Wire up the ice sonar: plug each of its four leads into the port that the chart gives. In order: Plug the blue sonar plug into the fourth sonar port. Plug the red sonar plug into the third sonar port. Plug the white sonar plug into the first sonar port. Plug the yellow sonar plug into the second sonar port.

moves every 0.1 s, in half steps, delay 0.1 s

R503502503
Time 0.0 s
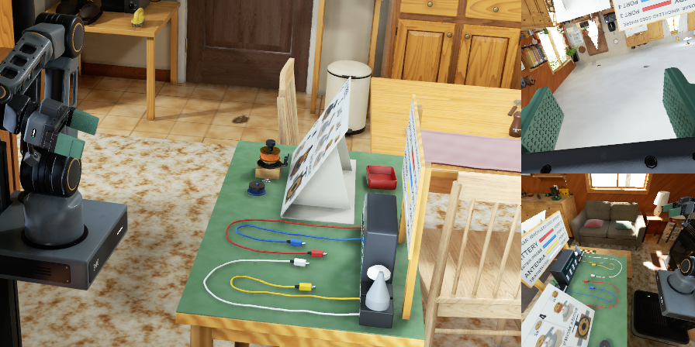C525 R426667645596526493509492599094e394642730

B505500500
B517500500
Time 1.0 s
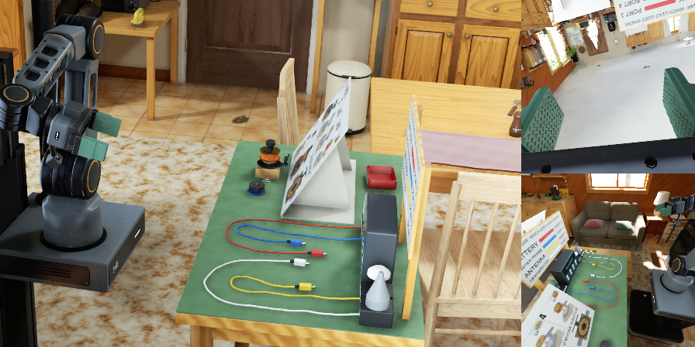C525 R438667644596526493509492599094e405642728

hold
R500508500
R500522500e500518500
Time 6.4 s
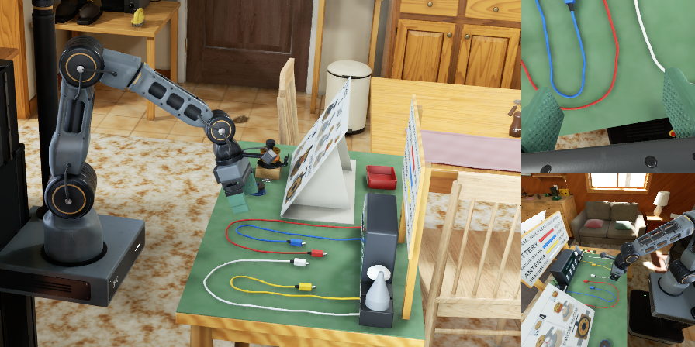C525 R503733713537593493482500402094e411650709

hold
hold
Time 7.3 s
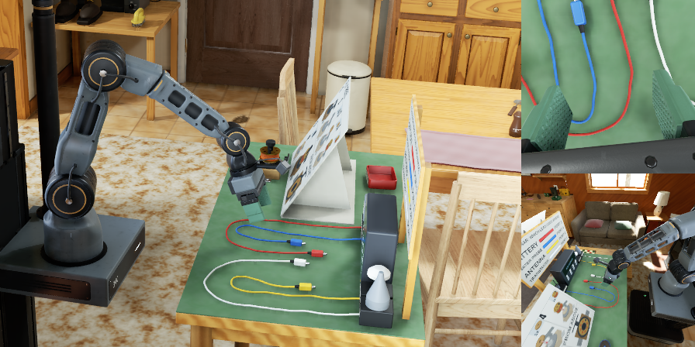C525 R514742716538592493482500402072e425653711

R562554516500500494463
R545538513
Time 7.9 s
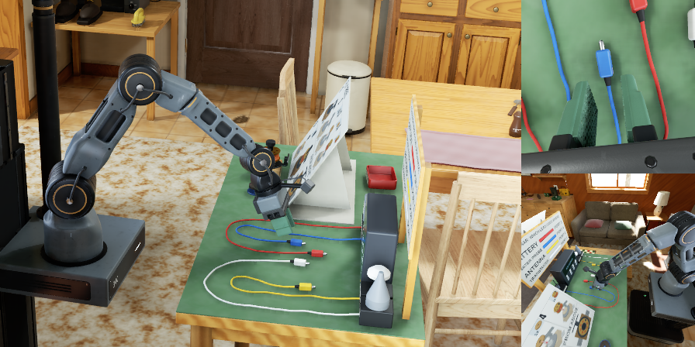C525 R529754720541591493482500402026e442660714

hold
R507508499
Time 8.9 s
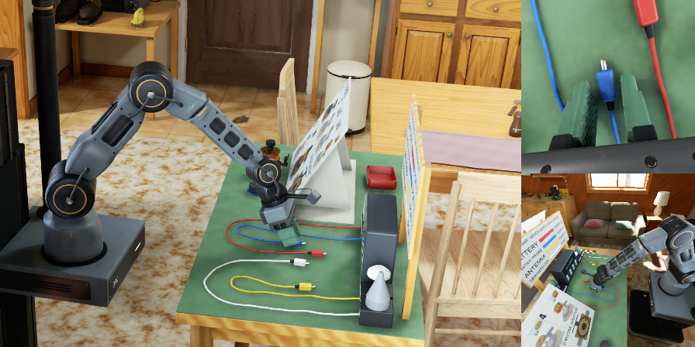C525 R533761719541591493482501402026e447664714

R500502500501500501474
hold
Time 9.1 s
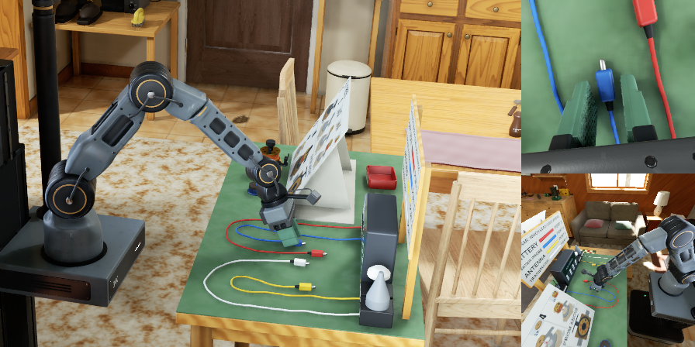C525 R533761719541591493482501402026e447664714

hold
hold
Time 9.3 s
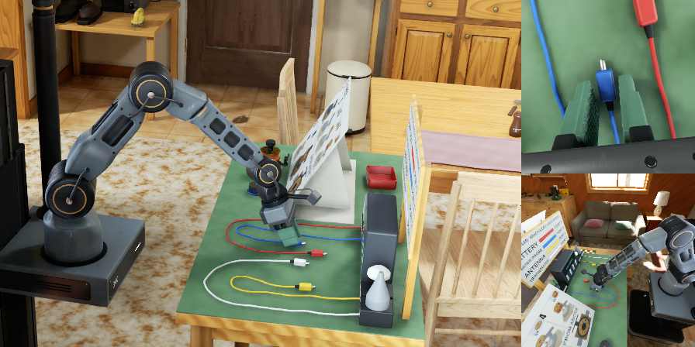C525 R533761719541591494482501402018e448664714

hold
hold
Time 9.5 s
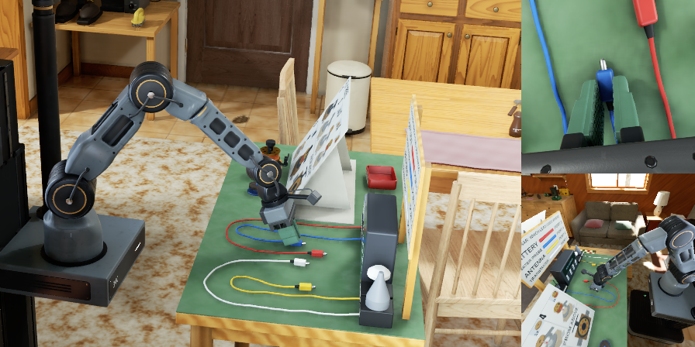C525 R533761719541591494482501402013e448664714

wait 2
R502492496
R506482489
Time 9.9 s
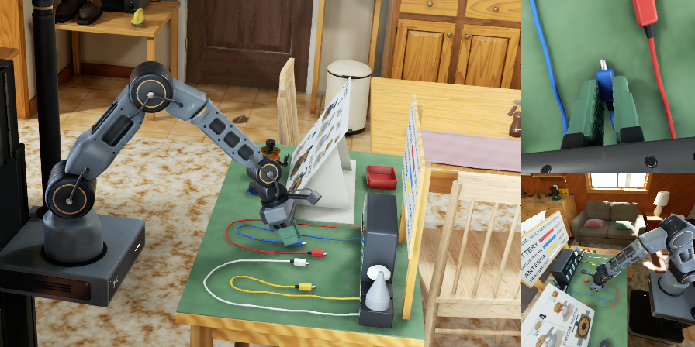C525 R533761719541591494482501402013e448664714

R516466471500498500500
R527460453
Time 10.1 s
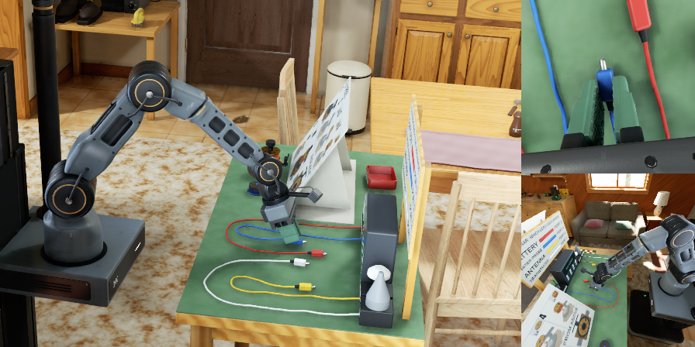C525 R534758718541591494483501402013e447664714

R536470430500496500500
R542486416
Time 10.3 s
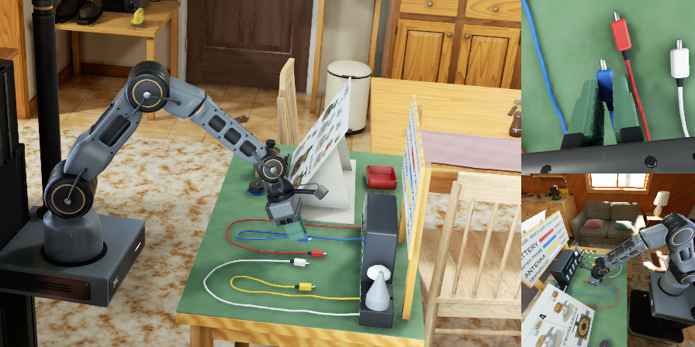C525 R537753712541591494484501401013e446663712

R546496409499498499500
R546498409499496499500
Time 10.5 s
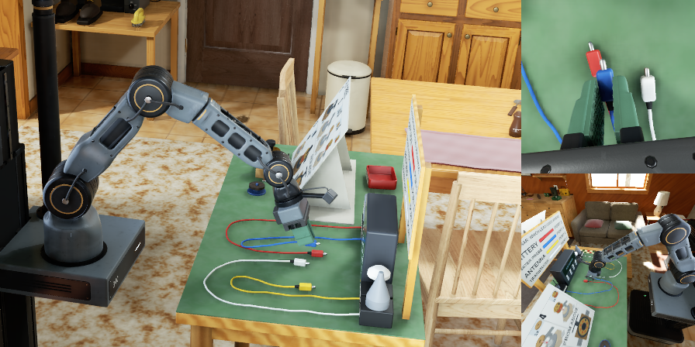C525 R542752703541591495485501401013e449665708

R546500406
R545500408500498500500
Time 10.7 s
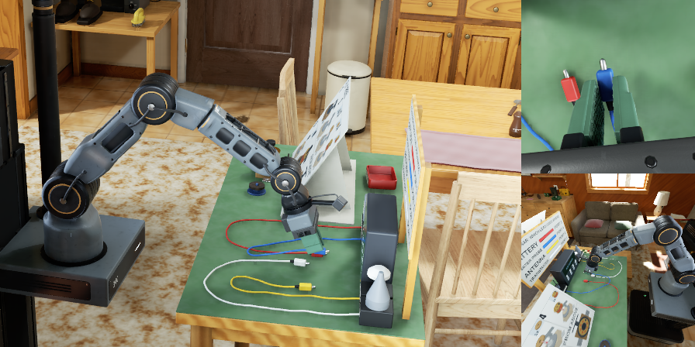C525 R547752693541591495487501401013e452668704

R545500419500498500500
R543500435
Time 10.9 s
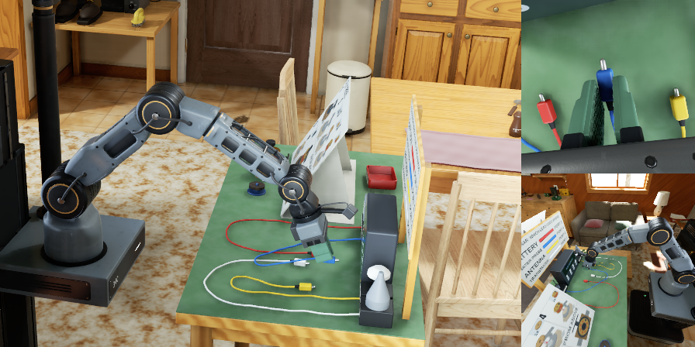C525 R552751683541591496487501401013e455671700

R537500457499498499500
R527502480
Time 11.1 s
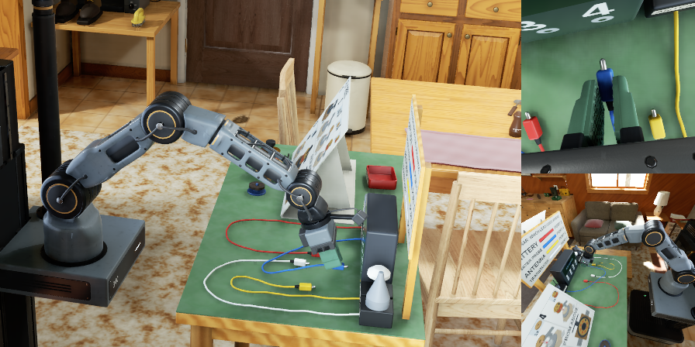C525 R556751677541591496488501401013e459675696

R514502495
hold
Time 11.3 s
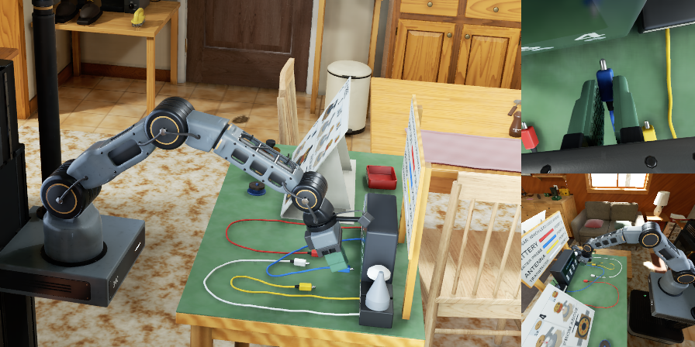C525 R559751676542591496488501401013e461678695

hold
R510500502
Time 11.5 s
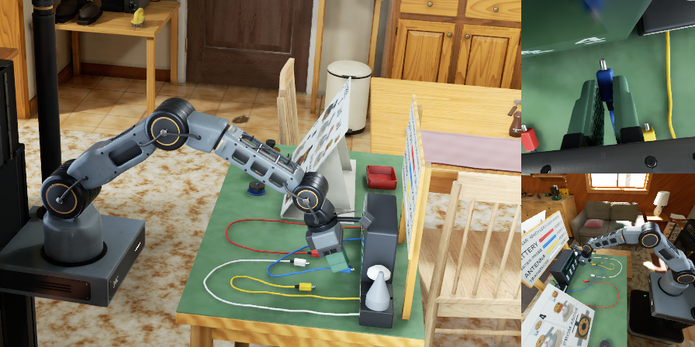C525 R559751676542591496488501401013e461678695

R518500502
R521502502
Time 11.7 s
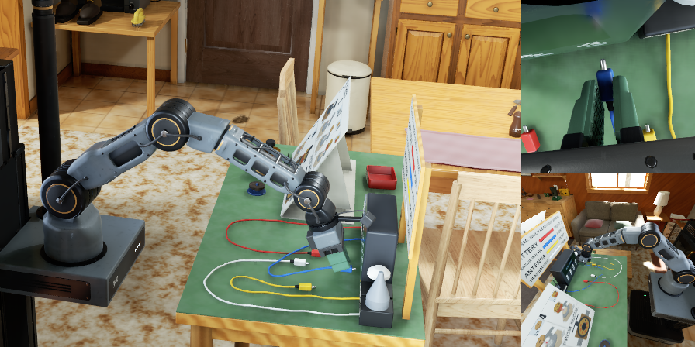C525 R560751676542591496488501401013e462679695

R517502500
R517502498
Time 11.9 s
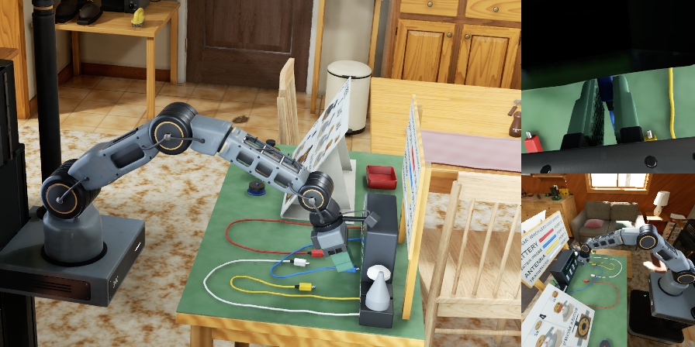C525 R562751676541591496488501401013e463681695

R518504496
R521504496
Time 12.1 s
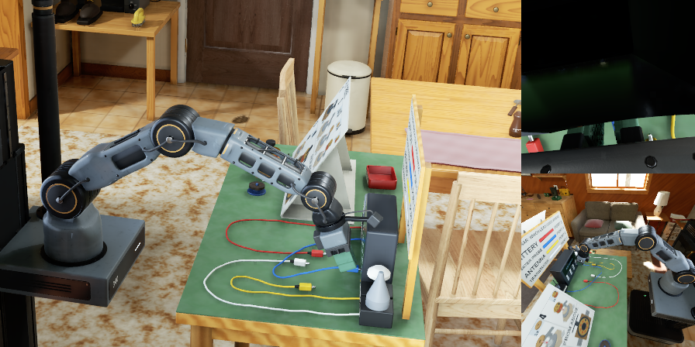C525 R564751676541591496489501401013e464682695

R524504496
R520504498
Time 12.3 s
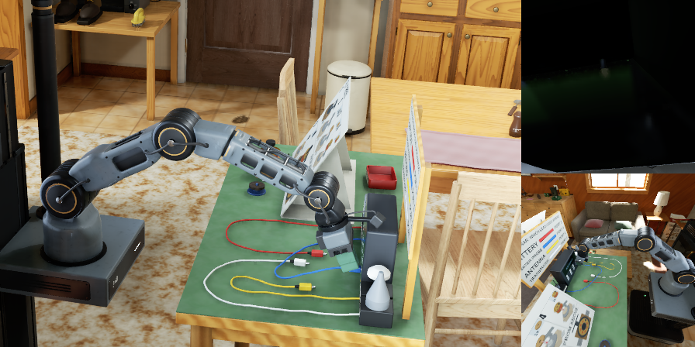C525 R565751676541591496489501401013e466684695

hold
R511504497
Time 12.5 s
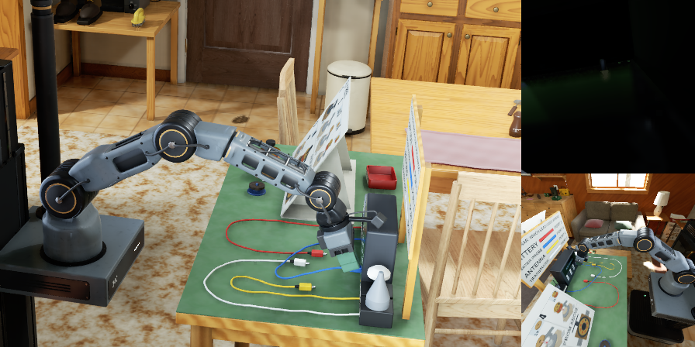C525 R565751676540592496489501401013e466685695

R506504497
R503504497
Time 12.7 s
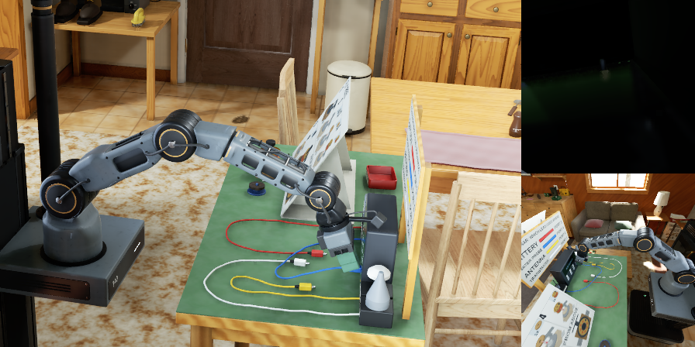C525 R565751676540591496489501401013e466685695

R501504499
hold
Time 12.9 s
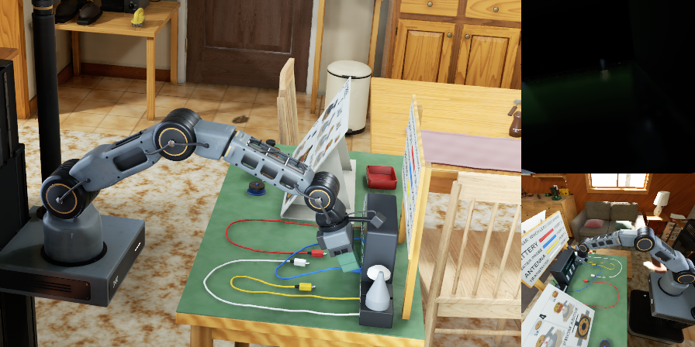C525 R565751676541591496489501401013e466684695

R501502499
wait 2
R501502499500500500515
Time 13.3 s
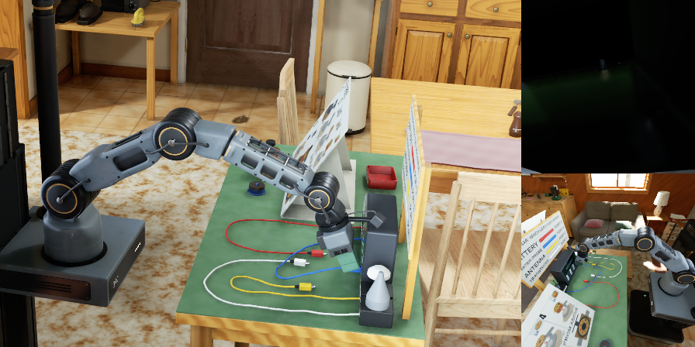C525 R565751676541591496489501401013e466684695

R501502499500500500513
hold
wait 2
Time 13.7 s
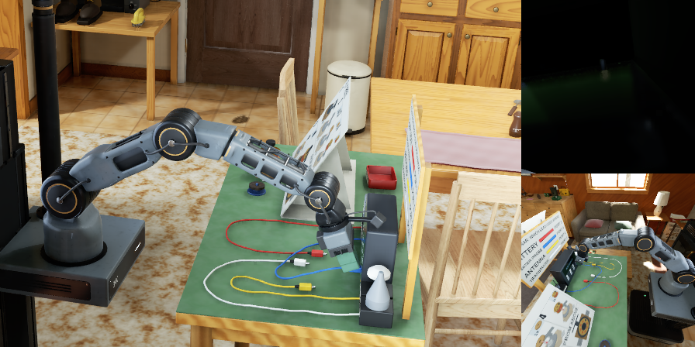C525 R565751676541591496489501401014e466684695

hold
hold
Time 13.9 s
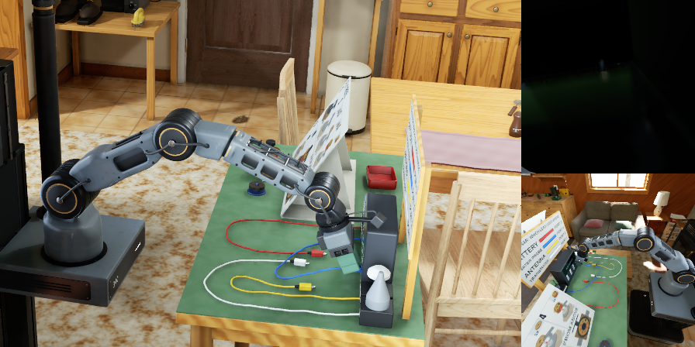C525 R565751676541591496489501401026e466684695

hold
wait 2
R491496503
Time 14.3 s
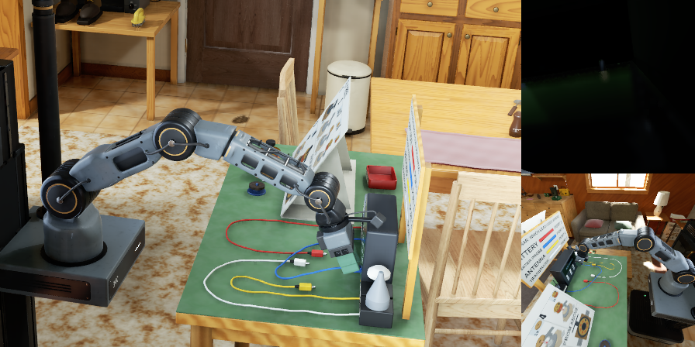C525 R565751676541591496489501401026e466684695

R480488505
R466478519
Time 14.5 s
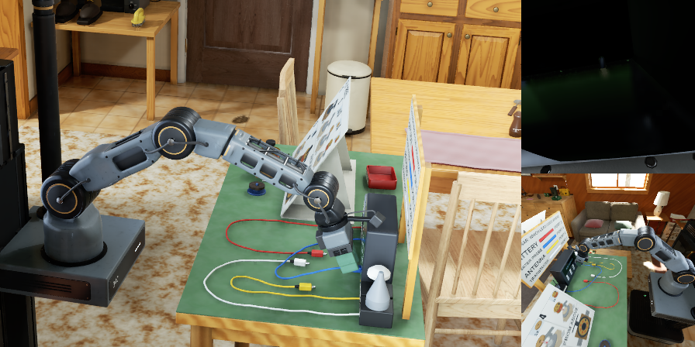C525 R564750676541591496489501401026e465683695

R454474538500498500500
R447482564500494500500
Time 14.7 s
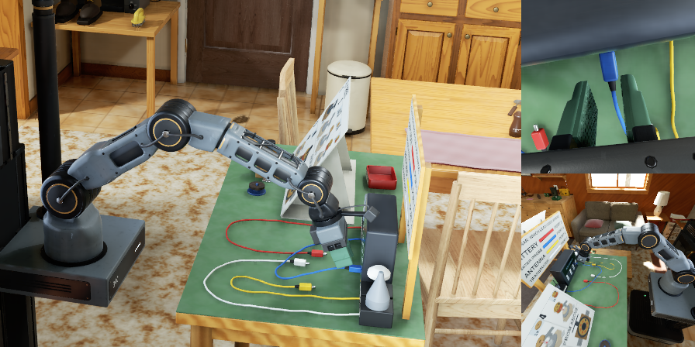C525 R560748678541591496489501401026e462679696

R447494578500494500500
R448506588500494500500
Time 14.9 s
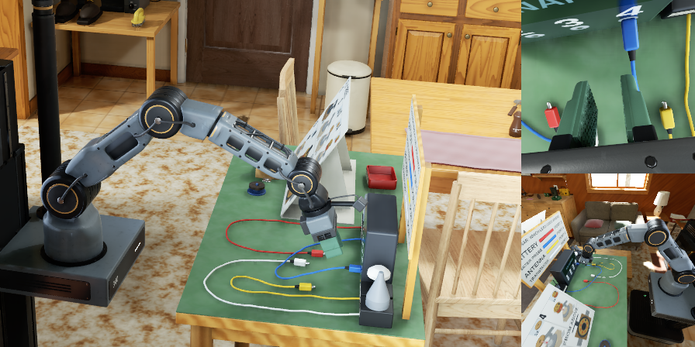C525 R554746686542591497491501400026e457673699

R450510586500494500500
R455522575501494501500
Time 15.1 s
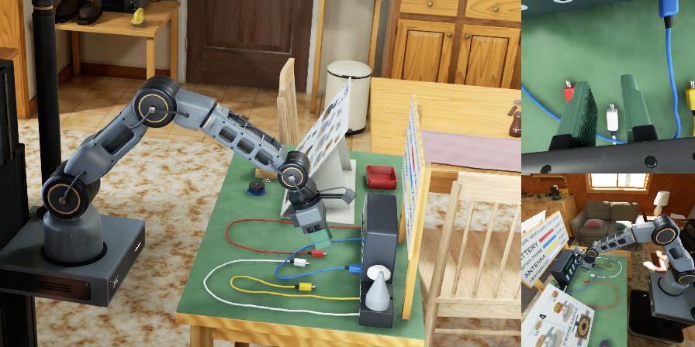C525 R549746695542591498493501400026e453668703

R464534561
R478536540
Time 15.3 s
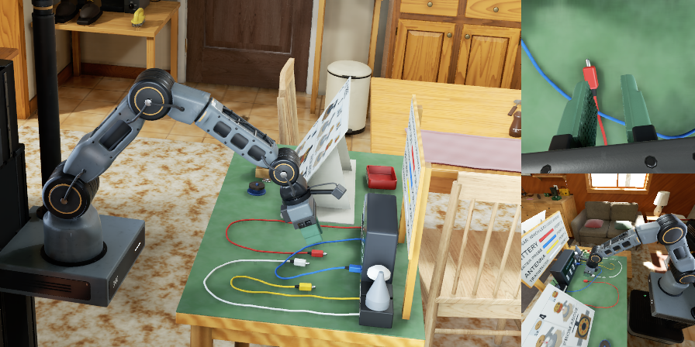C525 R544749702542591499495501400026e450666706

R487526524500498500500
R494514508
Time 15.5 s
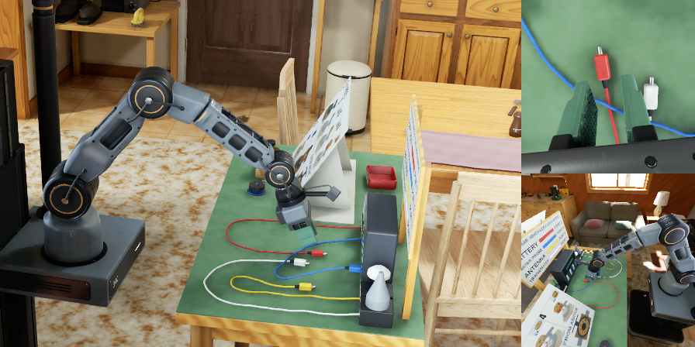C525 R542752706542591499495501400026e449665708

R497506503
hold
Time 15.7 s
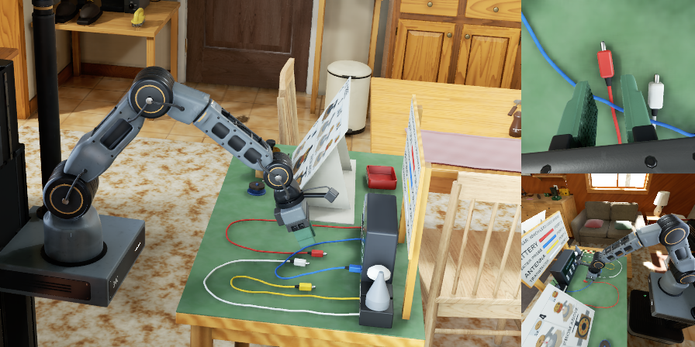C525 R541753707542591499496501400026e449665708

hold
R510510499
R518520499500502500500
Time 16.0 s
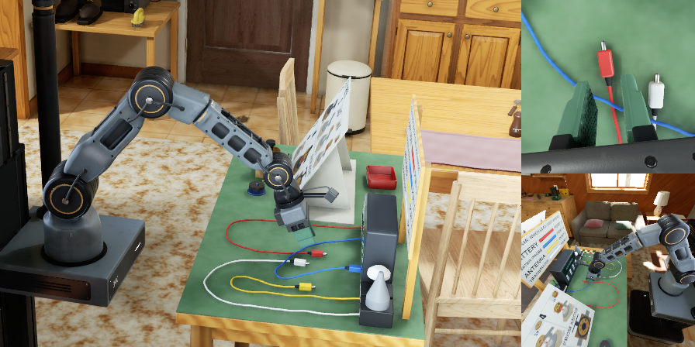C525 R542753707542591499496501400026e449665708

R520530501
R514530500
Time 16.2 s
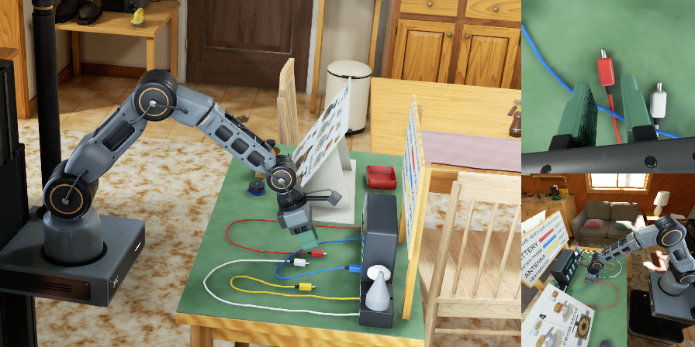C525 R544756707542591499495501400026e451667708

R508528500
R506522500
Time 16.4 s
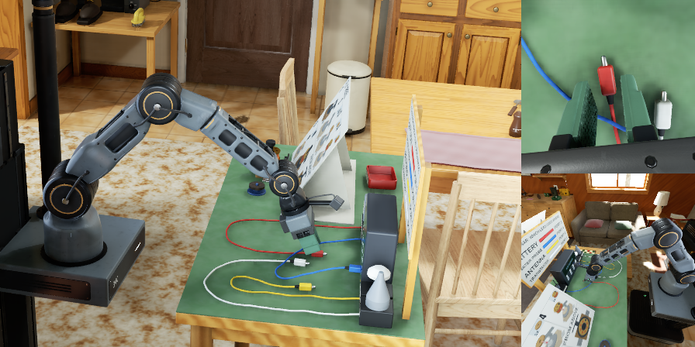C525 R545758707542591499495501400026e454669708

R503514500
hold
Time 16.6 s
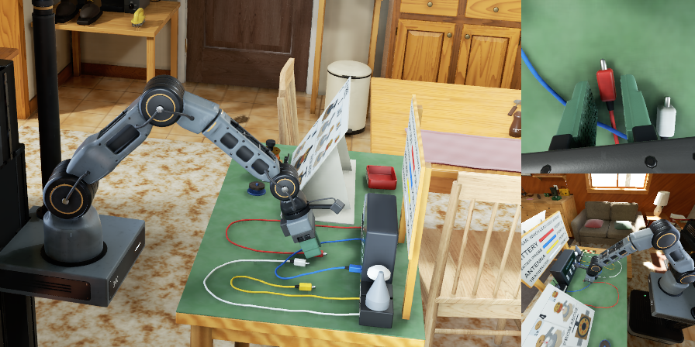C525 R546761707542591499495501400026e455670708

hold
R500502500500500500474
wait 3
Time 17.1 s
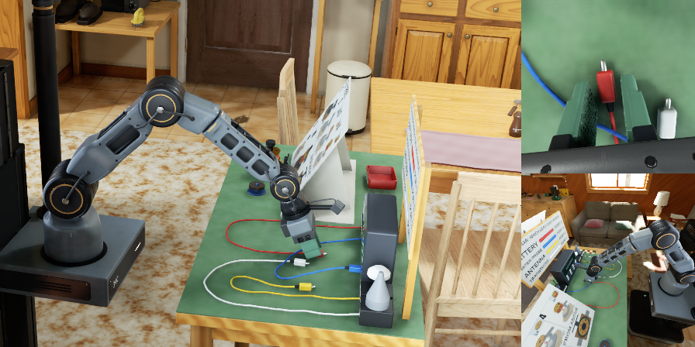C525 R546761707542591499495501400026e455670708

hold
hold
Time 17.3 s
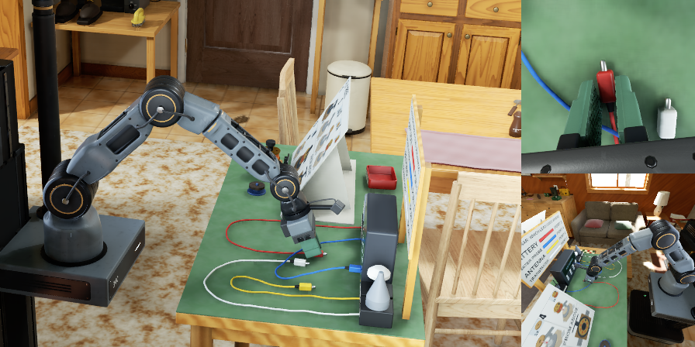C525 R546761707542591499495501400014e455670708

hold
hold
R502488496500502500500
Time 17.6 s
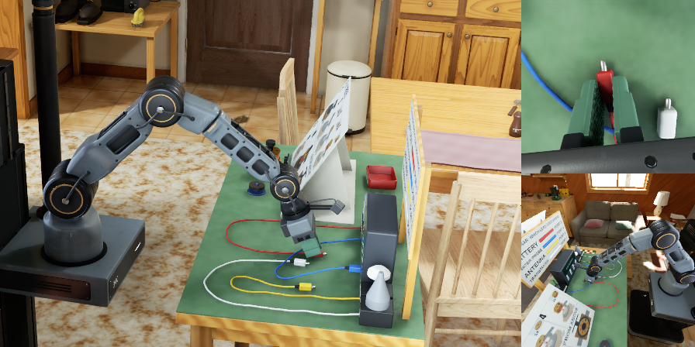C525 R546761707542591499495501400013e455670708

R507472487
R522460462500504500500
